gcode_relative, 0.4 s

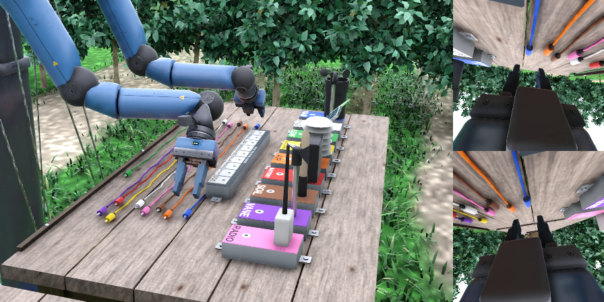R 554 -273 62, 1 -72 -69, 100 2 0, 36. L 544 412 62, 1 75 -66, -100 1 1, 36. Base. Camera 971 -1377 582, -27 90 -34, 96 29 1

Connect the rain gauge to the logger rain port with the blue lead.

T1 G91 G1 X3.9 Y0.4 Z-31.4 A0.0 B0.0 C0.0 S20.1
T2 G91 G1 X5.2 Y0.9 Z-31.7 A0.3 B-0.2 C0.8 S20.3
